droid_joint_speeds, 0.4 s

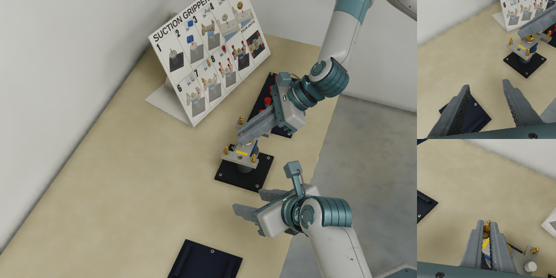R joints 108 20 -107 114 -125 62 85, 669 48 1044, 64 29 -71, 41 -91 0, 11. L joints 109 73 -98 132 -102 51 31, 581 264 1093, 60 -42 -68, -57 -82 0, 58. Torso joints 682. Base. Camera 428 942 2062, 23 -63 -75, -94 -35 1

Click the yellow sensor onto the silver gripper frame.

[-0.12, -0.04, -0.02, -0.02, -0.14, 0.02, 0.04, 1.00, 0.00, 0.00, 0.00, 0.00, 0.00, 0.00, 0.00, 0.55, 0.000, 0.000, 0.000, 0.000]
